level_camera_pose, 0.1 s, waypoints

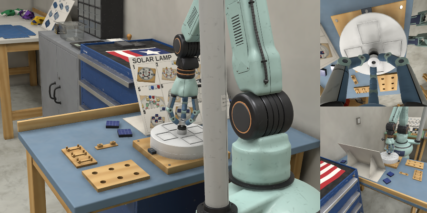R 99 532 1357, 0 100 -1, -14 -1 -99, 25, tips 0 -20 146, 18 10 146, -19 10 146. Base. Camera 655, 1 34 94, 100 -4 0
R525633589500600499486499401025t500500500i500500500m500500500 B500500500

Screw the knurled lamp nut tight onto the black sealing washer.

R525634590500600499486499401011t500508497i491495496m511494495 B501500500
